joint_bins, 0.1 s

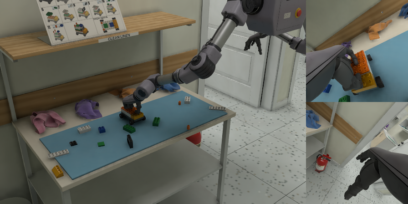R joints -26 19 140 9 -75 15, 330 -310 238, 0 0 -100, 100 0 0, 96, tips 15 -12 123, 26 105 124, 5 106 125, -16 106 122, -40 102 103. L joints -11 45 72 66 -23 -15, 394 607 66, 14 -5 -99, -98 -18 -13, 15, tips 15 -25 109, 23 -65 110, 5 -45 62, -12 -42 56, -28 -40 51. Torso joints 603. Base. Camera -988 1499 935, 72 -54 -44, -60 -80 -1

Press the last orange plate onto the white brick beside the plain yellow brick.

128 128 128 128 128 128 255 128 128 128 128 128 128 128 128 128 128 128 128 128 128 128 130 128 127 127 125 129 0 128 128 128 128 128 128 128 128 128 128 128 128 128 128 128 128 128 128 128
